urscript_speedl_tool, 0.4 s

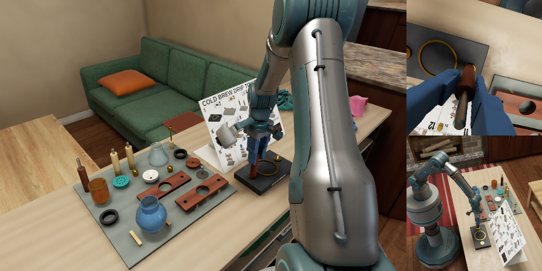R 175 592 723, 0 100 0, -77 0 -64, 24. Base. Camera 713, 0 56 83, 100 0 0

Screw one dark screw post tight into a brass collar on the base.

speedl(in_tool([-0.023, -0.008, 0.000, 0.00, 0.00, 2.14]), a=5)
rq_move(206)
set_base([0.000, 0.000, 0.000])
